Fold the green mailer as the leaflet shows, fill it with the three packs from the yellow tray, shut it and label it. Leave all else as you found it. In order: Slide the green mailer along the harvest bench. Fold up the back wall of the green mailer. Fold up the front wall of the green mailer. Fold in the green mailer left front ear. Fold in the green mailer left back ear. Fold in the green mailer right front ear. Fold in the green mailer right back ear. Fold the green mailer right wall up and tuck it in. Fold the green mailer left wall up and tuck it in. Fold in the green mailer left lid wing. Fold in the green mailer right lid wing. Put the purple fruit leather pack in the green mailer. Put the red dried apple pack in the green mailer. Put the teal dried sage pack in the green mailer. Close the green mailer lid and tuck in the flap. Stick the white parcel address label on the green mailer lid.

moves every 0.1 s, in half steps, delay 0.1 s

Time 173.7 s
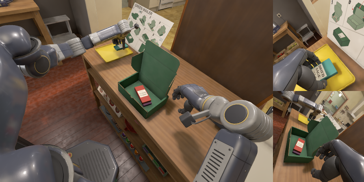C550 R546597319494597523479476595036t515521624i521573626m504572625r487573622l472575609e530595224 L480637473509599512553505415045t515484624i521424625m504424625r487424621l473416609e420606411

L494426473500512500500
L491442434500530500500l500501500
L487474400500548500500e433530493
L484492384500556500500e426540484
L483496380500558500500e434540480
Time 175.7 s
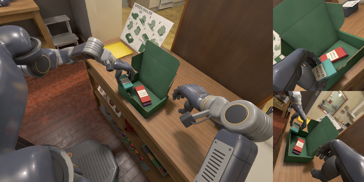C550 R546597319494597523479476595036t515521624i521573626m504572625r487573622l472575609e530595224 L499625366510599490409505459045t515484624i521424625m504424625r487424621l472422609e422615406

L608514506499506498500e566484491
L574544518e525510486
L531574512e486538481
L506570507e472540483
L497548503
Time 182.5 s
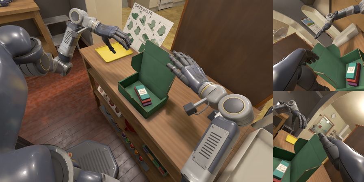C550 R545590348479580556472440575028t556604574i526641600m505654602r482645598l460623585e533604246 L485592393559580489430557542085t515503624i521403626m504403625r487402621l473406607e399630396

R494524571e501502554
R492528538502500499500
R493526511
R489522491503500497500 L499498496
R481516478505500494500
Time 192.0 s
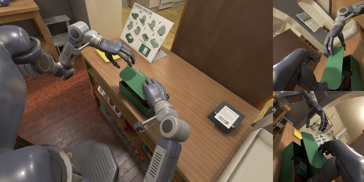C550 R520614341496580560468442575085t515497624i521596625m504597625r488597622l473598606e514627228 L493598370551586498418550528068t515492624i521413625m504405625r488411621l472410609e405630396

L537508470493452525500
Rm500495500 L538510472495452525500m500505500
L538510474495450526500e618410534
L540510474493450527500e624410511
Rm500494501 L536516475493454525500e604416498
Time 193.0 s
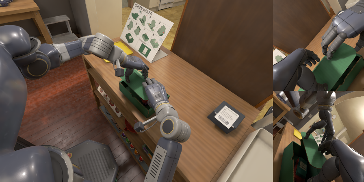C550 R521614341497580560468442575084t515497624i521596625m504595626r488597622l473598606e514627228 L507611361510599509407513464067t515494624i521412625m504412625r488412621l472410609e442598407

R543472475
R581474470m500503500 Li500501500
R605488490491494497500m500505499 Lt500500501
R603506532476482490500e580416558 Li500502500
R586520566467474487500e586398591
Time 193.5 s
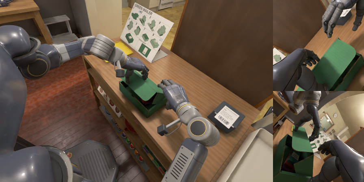C550 R543610339496585553462450578085t515497624i521596625m504596625r488597622l473598606e525615233 L507611361510599509407513464067t515494625i521412625m504412625r488412621l472410609e441599407

R565526579465474487500m500501500e566402612 Lr500502500l500502500
R552526578467476487500e543408625 L496500499t500494500i500504500m500502500r500506500l500506500
R538526570471480488500 Lt500493500
R523528562476484488500
R515530558478486490500 Lt500494499i500505500m500502499r500502500l500502500
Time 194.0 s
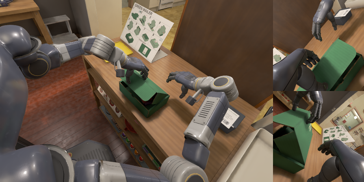C550 R556618358496597525441478577085t515497624i521596625m504597625r488597622l473598606e535593265 L507611361510599509407512464062t515490625i521413625m504414625r488417621l472416609e441599407

R505532559483488492500 Lm500503499r500502500
R474546568490494495500 Lt500495500i500506500m500503500r500503500l500503500
R447562568 Lt500496500i500507500m500503500r500504500l500504500
R451578546499500498500 Lt500498500i500506500m500503500r500504500
R468580518e488540508 L498502499501500498500m500502500l500502500
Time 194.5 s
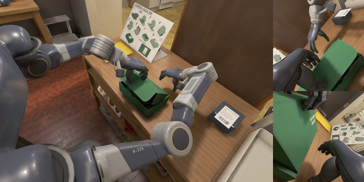C550 R549633374499599516435487575085t515497624i521597625m504597625r488597622l473598606e529593284 L507611361510599509407512464053t515485624i521416625m504418625r488422621l472420609e441599407

R478558496e499532488 L499514498511500488500t500501500i500503500
R483532486 L500524500520500477500t500501500
R488512489 L502526501518500478500
L506526505512500486500t499500500
R498500499 L509526510507500494500t499499500i500502500m500501500r500502500l500502500
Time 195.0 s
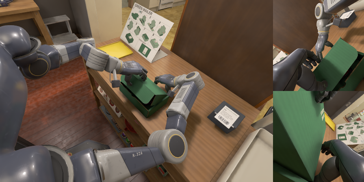C550 R546642373499599517435487575085t515497624i521596625m504597625r488597622l473598606e529598281 L508617362524595521410530467054t516488624i521419625m504419625r488423621l472421609e437603407

L512526511i500501500
L511526509e484508503
L509528508498500501500
L509528508
Ri501500500 L504530505502500499500e486530494
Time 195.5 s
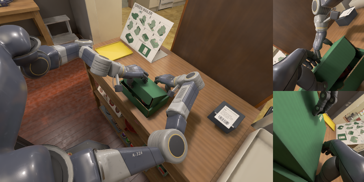C550 R546642373499599517435487575085t515497624i520597625m504597625r488597622l473598606e529598281 L511624364524595521411530467056t516490624i521419625m504420625r488425621l472423609e433606408

L498530499507500494500
L492526494510500491500
L494516495507500494500
hold
hold
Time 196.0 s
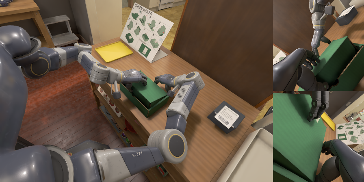C550 R546642373499599517435487575085t515497624i520597625m504597625r488597622l473598606e529598281 L510628364529592526412537469058t516491624i521417625m504420625r488425621l472423609e431611406

Ri501499500m500499500 L500502500497500505500
Rt500509500i501490500m500491500r500491500l500492503 L502494501487500519500
Rt500512500i501487500m500488500r500489500l500490503 L503488503474500531500
Rt500511500i501487500m500488500r500489500l500491502 L499492498474500531500
Rt500510500i501487500m500488500r500489500l500489501 L493500492480500525500
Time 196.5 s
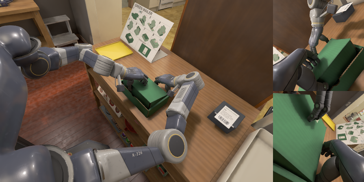C550 R546642374499599517435487575063t515507625i521585625m504586625r488587622l473588609e529598281 L510627364513598512408517464060t516492624i521416625m504418625r488425621l472423609e434609406

Rt500510500i500493500m500489500r500488500l500494500 L488510487488502516500e504498499
Rt500509500i500495500m500495500r500495500l500495500 L483518484e494504500
Rt500502500i500496500m500496500r500496500l500495500 L486522488
R501492496t500503500l500496500 L488524489t500504500i500497500m500494500r500492500l500497501
R513464488t500503499i500498500 L491524490500500500500r500487500l500487500
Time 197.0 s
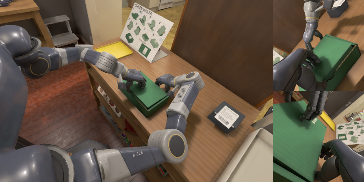C550 R546641373499599516435487575042t515517625i521575625m504575625r488576622l473577609e529598281 L506632361507600507407509464059t515490624i521415625m504416625r488421622l472420610e433611405

R527434477t501515497i500493499m500496499 L491522492t500503500i500499500m500497500r500491500l501493500
R532420468500504500500t502524494i500488498m500493498 L494512495t500503500i500498500m500497500r500494500l501493499
R524436470500506500500t500497500i500501500m500501500
R512470484t499489502i500506501 Lm501498501
hold
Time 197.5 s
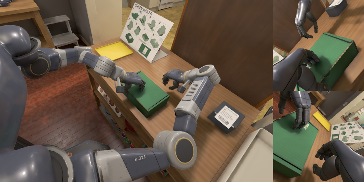C550 R552627367500599517437487577032t516525623i521572625m504573625r488576622l473577609e532592277 L506633360508599507407510464066t515493624i520412625m504412625r488412622l473410609e431613405

Li501500501
L500500500500500500500
L499500498i501501500
hold
hold
hold
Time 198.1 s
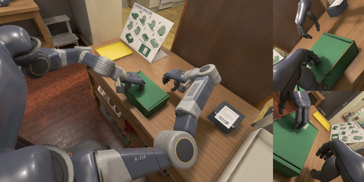C550 R552627368500599517437487577039t515520624i521574625m504574625r488576622l473577609e532592277 L506633360509599508407511464066t515494624i522413625m504412625r488412622l473410609e431613405

R502490493500502500500 L499500496499500502500i499500500m500500501
R506482484501506502500 L499498496
R508474456499522504500 L498482494499502502500
R507472425498538507500 L496464493m500501500
R507468404498548507500e514522377 L496452493m500501499
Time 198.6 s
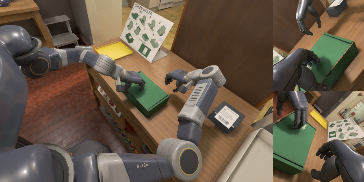C550 R554622359499599516451486586039t515520624i521574625m504574625r488576622l473577609e535594264 L505630360507600506407509464066t515494624i521413625m504412626r488412622l473410609e434611405

R505468396498554507500e504514372 L496446493
R502468395498556509500e492510375 L494458495
R502468395498556509500e483504386
R503476424498542507500 L498496501
R499490467
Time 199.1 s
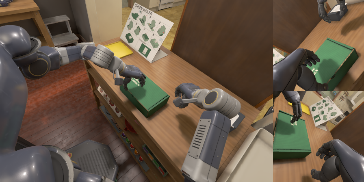C550 R556614332501599515498485599039t515520624i521574625m504574625r488576622l473577609e533596233 L505621359507600507407509464066t515494624i521413625m504413625r488412622l473410609e438607405

hold
hold
hold
R496498499500500500500
R501494496502502499500t500504500i500495500m500495500r500494500l500495500
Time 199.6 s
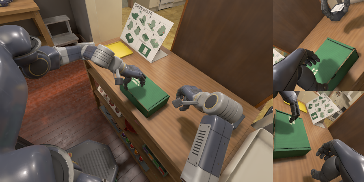C550 R556614332500599514499486599039t515520624i521574625m504574625r488576622l473577609e532596232 L505621359507600507407509464066t515494624i521413625m504413625r488412622l473410609e438607405

R519478488507512496500
R538472480516524491500t500504500r500495500l500495500
R554490471524532489500t500503500m500499500
R563514465526536488500t501516496i500492498m500496499e465548454
R566524462528540488500t500503500i500498500m500499500e461554459
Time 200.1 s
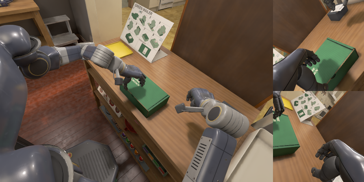C550 R568612326512595528520470593025t515528623i521568625m504569625r488569622l472571609e527603224 L505621359507600507407509464066t515494624i521413625m504413625r488412622l473410609e438607405

R564526464527540486500t501512497i500493498m500496499e455562467
R565526466527540486500t499492502i500503501m500501501e454564480
R565526466527540486500e453566491
R563526467529540485500e453568503
R564524469529540485500t500497501
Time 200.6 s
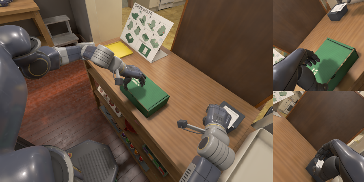C550 R590620316540580544548441565027t515526624i521567625m504568625r488569622l472571609e514620219 L505621359507600507407509464066t515494624i521413625m504413625r488412622l473410609e438607405

R566524468527540486500i500501500
R558524470524536489500
R533516484514522492500
hold
R498498499
